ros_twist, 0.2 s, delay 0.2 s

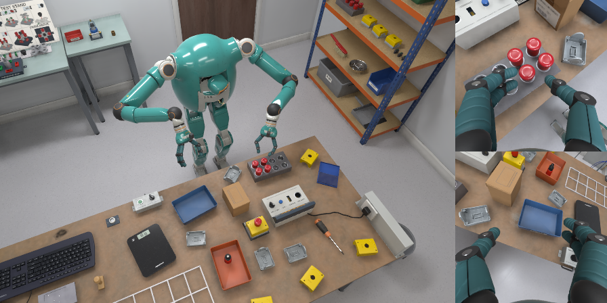R 530 -281 230, 69 7 -72, 36 -89 26, 104, tips 0 -61 146, 12 60 146, -12 60 146. L 568 113 117, 49 -41 -77, -65 -76 0, 44, tips 0 31 145, 12 -30 146, -12 -30 146. Base. Camera 1444 -501 1564, -54 24 -81, 40 92 1

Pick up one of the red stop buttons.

right_twist: {linear: {x: 0.000, y: 0.000, z: 0.000}, angular: {x: 0.00, y: 0.00, z: 0.00}}
right_gripper: {position: 0.104}
right_thumb: {thumb_x: 0.000, thumb_y: 0.000, thumb_z: 0.000}
right_index: {index_x: 0.000, index_y: 0.000, index_z: 0.000}
right_middle: {middle_x: 0.000, middle_y: 0.000, middle_z: 0.000}
left_twist: {linear: {x: 0.034, y: 0.001, z: -0.081}, angular: {x: 0.00, y: 0.00, z: 0.00}}
left_gripper: {position: 0.045}
left_thumb: {thumb_x: 0.000, thumb_y: 0.000, thumb_z: 0.000}
left_index: {index_x: 0.000, index_y: 0.000, index_z: 0.000}
left_middle: {middle_x: 0.000, middle_y: 0.000, middle_z: 0.000}
cmd_vel: {linear: {x: 0.000, y: 0.000}, angular: {z: 0.00}}
